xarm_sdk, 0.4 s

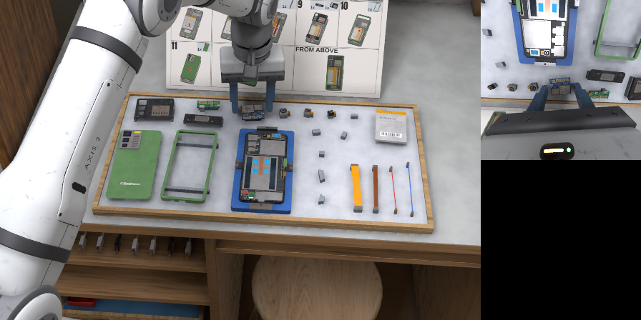R 680 -167 43, 0 0 -100, -24 97 0, 52. Base. Camera -281 -346 912, 68 14 -72, 19 -98 -1
arm.set_servo_cartesian([679.9, -167.2, 42.7, -180.0, -0.3, -165.8])
arm.set_gripper_position(405)
base.move(0.0, 0.0, 0.0)

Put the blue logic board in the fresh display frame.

arm.set_servo_cartesian([680.2, -167.4, 35.1, -179.9, -0.3, -165.8])
